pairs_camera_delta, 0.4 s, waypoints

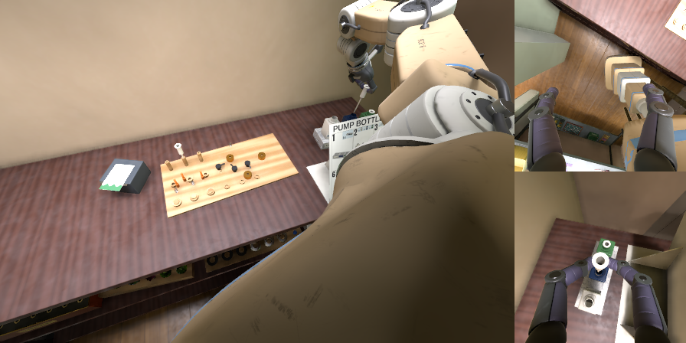R 410 -316 744, 59 19 79, 47 71 -52, 12, tips 0 -15 145, 0 14 146. L -462 177 104, 0 60 80, 67 -60 44, 126, tips 0 75 146, 0 -74 147. Base. Head -48 53. Camera 1470, 0 -59 -80

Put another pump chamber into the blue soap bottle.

R: position x=+0 y=+32 z=+43 rotation rx=-0.6 ry=+0.8 rz=-0.6 grip=-12 thumb thumb_x=+0 thumb_y=+9 thumb_z=-3 index index_x=+0 index_y=-13 index_z=-5 | L: position x=+0 y=+0 z=+0
